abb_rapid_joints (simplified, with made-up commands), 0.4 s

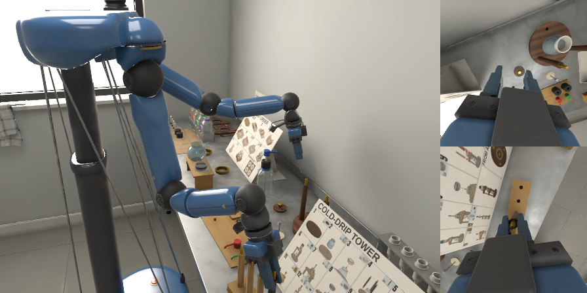R joints 60 10 107 0 -95 0, 322 -631 176, 18 -32 -93, -86 -50 0, 19. L joints -27 54 47 2 -86 -3, 695 -101 250, 22 -14 -97, -50 -87 1, 48. Torso joints 738. Base. Camera -7 -1201 824, 28 87 -40, 95 -31 1
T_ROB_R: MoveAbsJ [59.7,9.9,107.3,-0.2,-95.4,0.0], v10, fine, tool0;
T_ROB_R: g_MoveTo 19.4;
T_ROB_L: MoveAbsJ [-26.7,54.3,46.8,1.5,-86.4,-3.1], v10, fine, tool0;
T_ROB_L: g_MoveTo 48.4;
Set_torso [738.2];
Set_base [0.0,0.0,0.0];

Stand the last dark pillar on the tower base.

T_ROB_R: MoveAbsJ [59.7,10.9,109.2,-0.2,-98.3,0.0], v20, fine, tool0;
T_ROB_R: g_MoveTo 0.0;
T_ROB_L: MoveAbsJ [-26.7,54.3,46.9,1.6,-86.4,-3.1], v10, fine, tool0;
Set_base [-0.1,0.1,0.0];
